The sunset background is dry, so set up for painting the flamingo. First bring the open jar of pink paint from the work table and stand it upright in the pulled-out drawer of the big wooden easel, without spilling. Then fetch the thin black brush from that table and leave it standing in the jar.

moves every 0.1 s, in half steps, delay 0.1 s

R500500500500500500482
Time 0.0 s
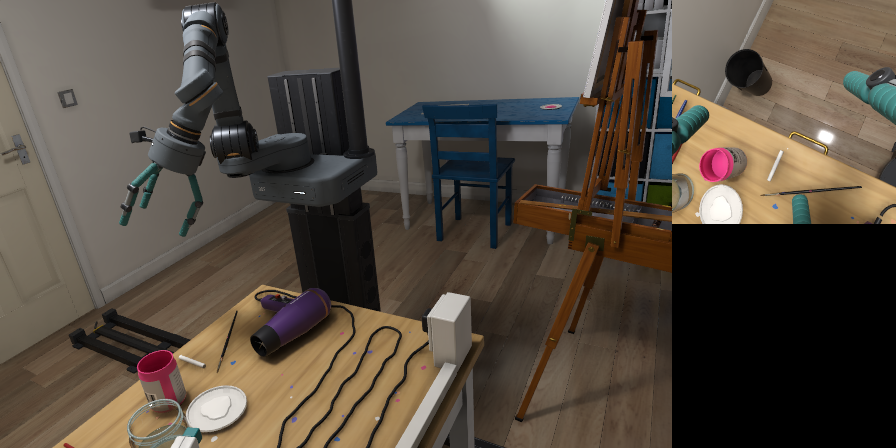C523 R387588494446584489452481586128e424496553

R503506492499500499500
R507514481497498494500
R513526461495494488500
R517536441492492485500
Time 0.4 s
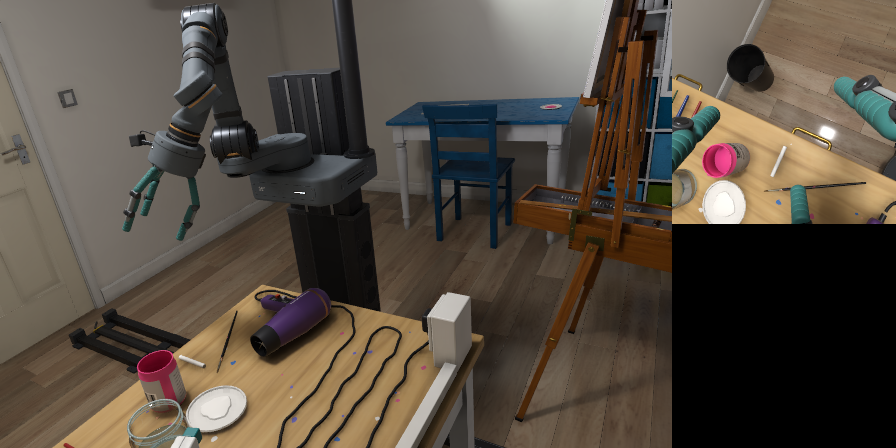C523 R389591489450586486450484585110e424497549

R522546429490492482500
R524550422487490480500
R524550419486490478500
R525550418486490478500
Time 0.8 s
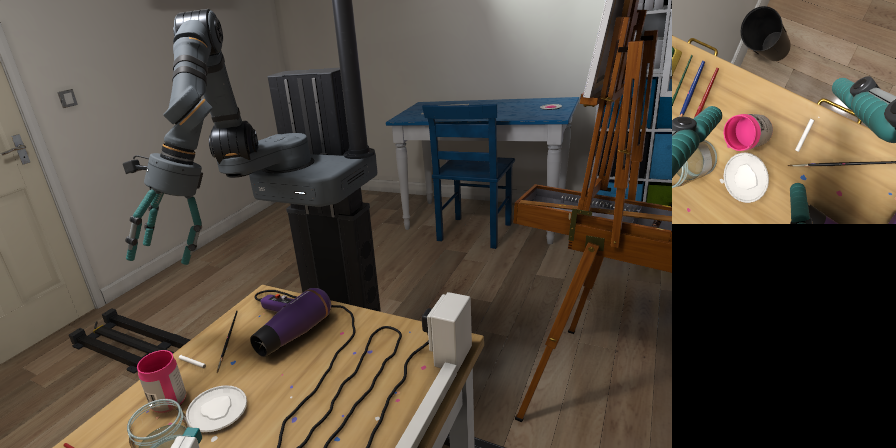C523 R394602473464590477444499582110e422501538

R524556422487488480500
R518562427485488481500
R507566439487490482500
R498568453489494485500
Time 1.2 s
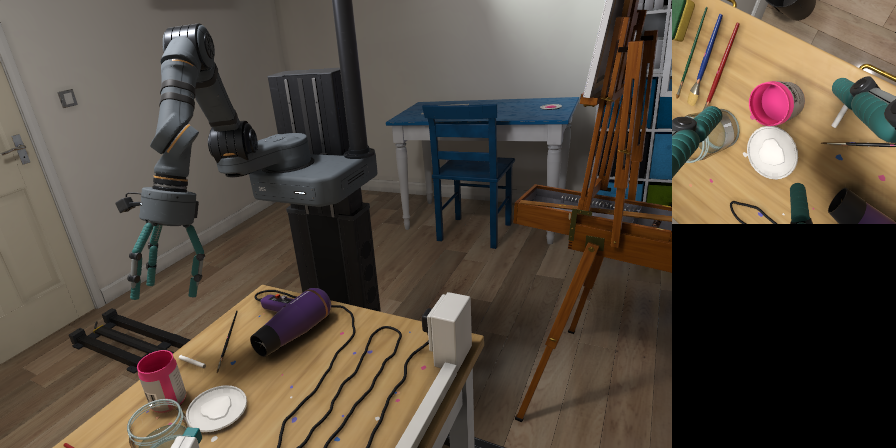C523 R398615457479592467439513578110e418508526

R495558467491494490500
R494540481
R498520491494498497500
R500506497
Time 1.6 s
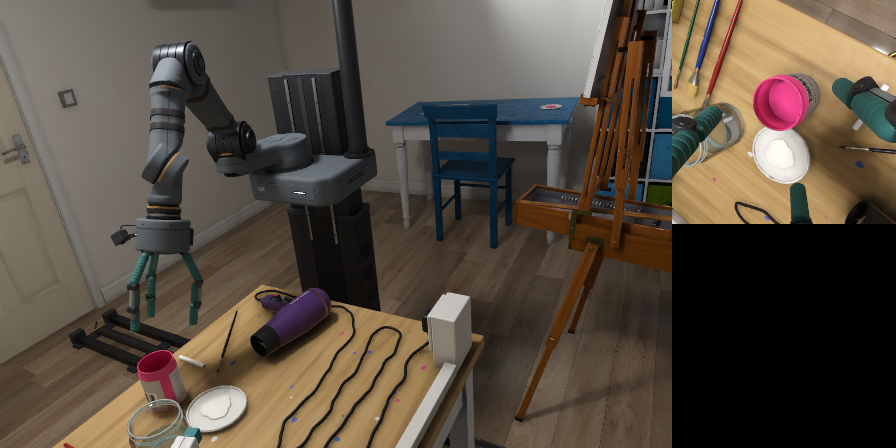C523 R397624452484591463437520575110e414514520

R500502500
hold
hold
R497510497
R493526490
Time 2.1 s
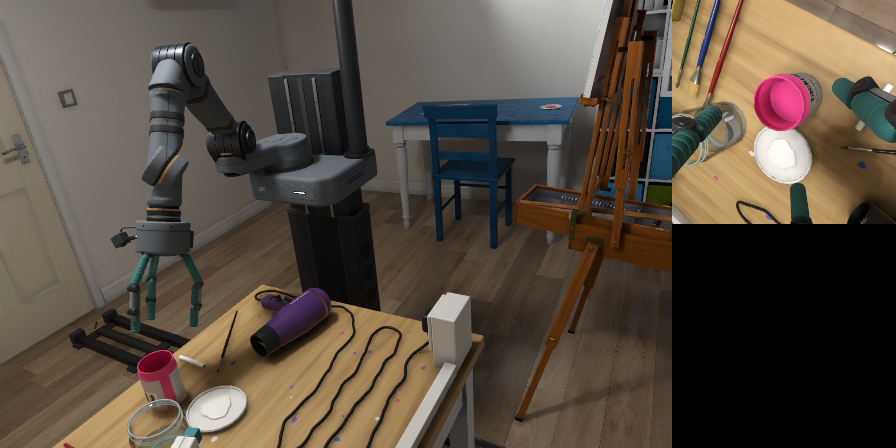C523 R397625452484591462437521575110e414515519

R488546478
R487564471
R487566471
R488554475500500500500
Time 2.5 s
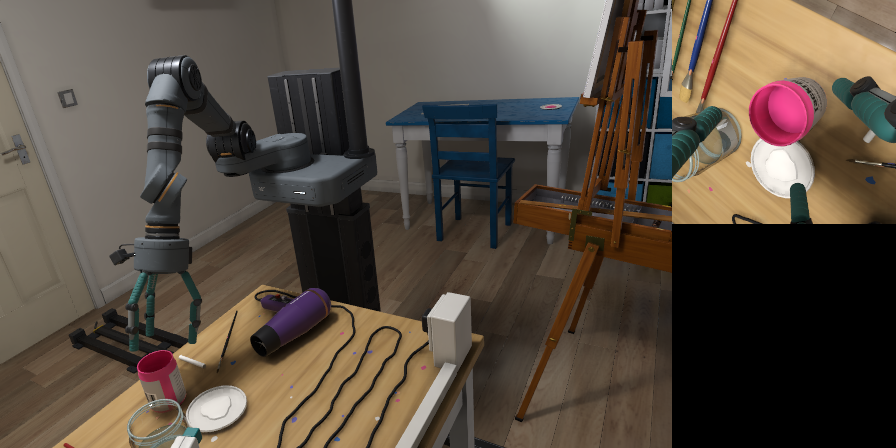C523 R395636447484591463437520575110e411525511

R490540480
R494532484
R496520490
R499508496
